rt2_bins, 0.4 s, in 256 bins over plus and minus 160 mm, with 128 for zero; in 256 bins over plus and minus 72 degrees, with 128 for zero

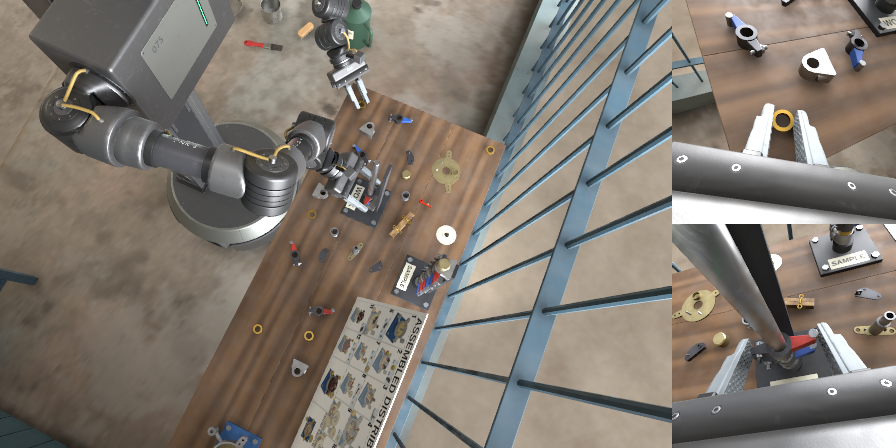R 602 -43 859, 77 -1 -64, -1 -100 0, 72. L 457 245 775, 65 -41 -64, -53 -85 0, 23. Base. Camera 685 -430 2016, -11 23 -97, 91 42 0

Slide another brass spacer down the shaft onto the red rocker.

0 128 128 128 128 128 128 95 128 128 134 128 128 128 253 128 128 128
